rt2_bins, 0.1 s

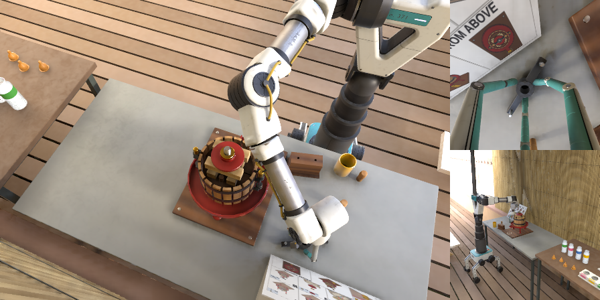R 580 -59 18, 0 0 -100, -92 -39 0, 40, tips 0 -26 199, 21 13 199, -23 14 200. Base. Camera 885 -205 1091, -45 -17 -88, -32 95 -2

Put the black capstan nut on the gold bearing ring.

0 128 128 128 128 128 128 210 128 132 127 126 127 127 133 125 126 128 128 128
